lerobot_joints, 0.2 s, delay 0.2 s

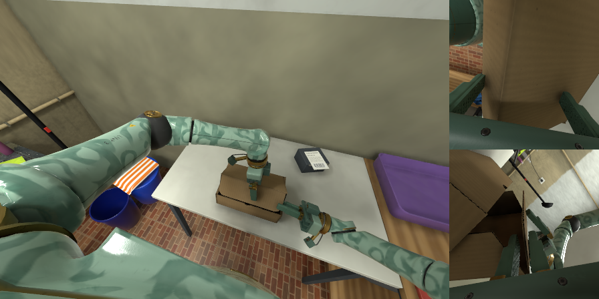R joints 45 35 -96 64 -9 75 42, 391 -82 151, 7 99 9, -87 1 49, 15. L joints 73 15 -97 79 106 -80 -2, 440 15 157, -8 -17 -98, 100 0 -8, 110. Torso joints 485. Base. Camera 101 27 701, 64 23 -74, 33 -94 0
{"right_j1.pos": 45.0, "right_j2.pos": 35.4, "right_j3.pos": -96.2, "right_j4.pos": 63.9, "right_j5.pos": -8.6, "right_j6.pos": 75.1, "right_j7.pos": 42.1, "right_grip.pos": 13, "left_j1.pos": 73.3, "left_j2.pos": 14.8, "left_j3.pos": -97.3, "left_j4.pos": 78.6, "left_j5.pos": 105.9, "left_j6.pos": -80.5, "left_j7.pos": -2.3, "left_grip.pos": 100, "t1.pos": 484.8, "forward.pos": 0.0, "left.pos": 0.0, "turn_left.pos": 0.0}

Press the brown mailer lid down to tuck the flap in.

{"right_j1.pos": 46.1, "right_j2.pos": 36.1, "right_j3.pos": -98.6, "right_j4.pos": 59.1, "right_j5.pos": -11.4, "right_j6.pos": 80.0, "right_j7.pos": 45.6, "right_grip.pos": 13, "left_j1.pos": 73.3, "left_j2.pos": 14.8, "left_j3.pos": -97.3, "left_j4.pos": 78.5, "left_j5.pos": 105.8, "left_j6.pos": -80.4, "left_j7.pos": -2.4, "left_grip.pos": 100, "t1.pos": 484.7, "forward.pos": -0.1, "left.pos": 0.0, "turn_left.pos": 0.0}
